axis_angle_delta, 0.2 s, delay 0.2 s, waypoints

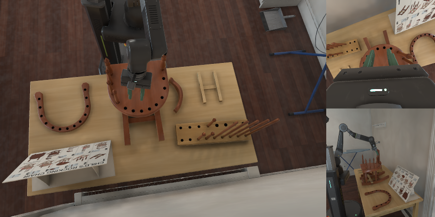R 144 -559 413, 0 -37 -93, -100 -2 1, 36. Base. Camera 231 -891 1303, 3 32 -95, 99 12 7

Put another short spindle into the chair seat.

position: 9.0 -1.6 -4.3; rotation: -0.02 -0.05 1.00 7.0
base: 0.0 0.0 0.0
